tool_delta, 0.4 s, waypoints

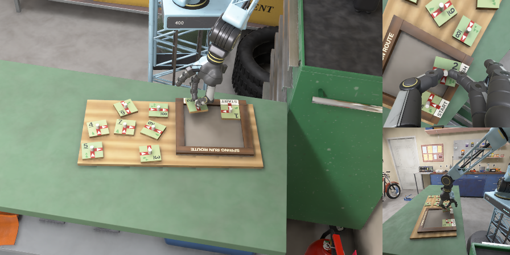R 112 1229 1294, -25 96 -9, -44 -3 90, 8, tips 0 -18 175, 30 96 176, 0 14 178, -30 94 176. Base. Camera 1320, 5 73 68, 100 -7 0

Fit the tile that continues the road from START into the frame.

R444472491492499524492t500504498i500500500m500493498r500500500 B500500500
